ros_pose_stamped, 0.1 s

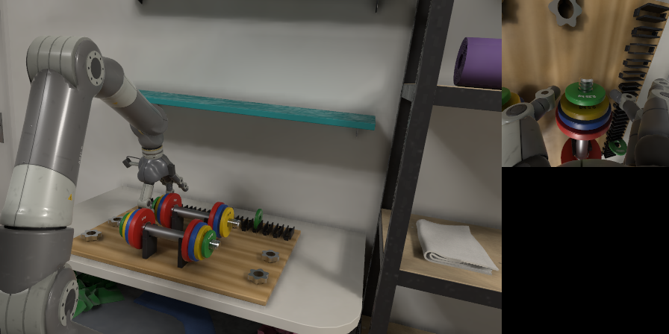R 629 158 98, 24 2 -97, 97 7 24, 91, tips 0 -58 176, 30 117 163, 0 56 178, -30 116 164. Base. Camera -299 -486 522, 91 34 -24, 37 -92 9
pose: {position: {x: 0.6286, y: 0.1582, z: 0.0979}, orientation: {x: 0.676, y: 0.727, z: 0.088, w: 0.083}}
gripper: {position: 0.0910}
thumb: {thumb_x: 0.0000, thumb_y: -0.0582, thumb_z: 0.1758}
index: {index_x: 0.0303, index_y: 0.1175, index_z: 0.1633}
middle: {middle_x: 0.0000, middle_y: 0.0561, middle_z: 0.1782}
ring: {ring_x: -0.0303, ring_y: 0.1160, ring_z: 0.1645}
base: {forward: 0.0000, left: 0.0000, turn_left: 0.000}

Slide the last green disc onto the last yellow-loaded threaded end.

pose: {position: {x: 0.6252, y: 0.1611, z: 0.1098}, orientation: {x: 0.676, y: 0.727, z: 0.088, w: 0.083}}
gripper: {position: 0.0888}
thumb: {thumb_x: 0.0000, thumb_y: -0.0572, thumb_z: 0.1758}
index: {index_x: 0.0303, index_y: 0.1224, index_z: 0.1584}
middle: {middle_x: 0.0000, middle_y: 0.0548, middle_z: 0.1782}
ring: {ring_x: -0.0303, ring_y: 0.1240, ring_z: 0.1575}
